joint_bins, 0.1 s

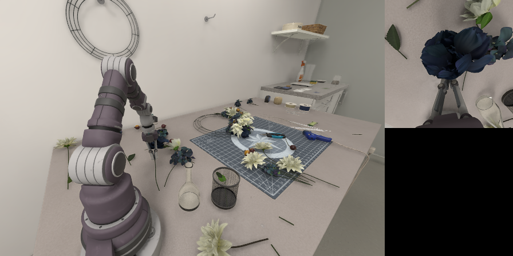R joints -59 37 6 103 9 39 -19, 139 239 72, 6 -1 -100, 97 -23 6, 2. Camera 43 -259 419, 42 80 -43, 88 -47 0

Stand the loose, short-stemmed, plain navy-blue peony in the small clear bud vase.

131 109 128 142 126 119 129 0
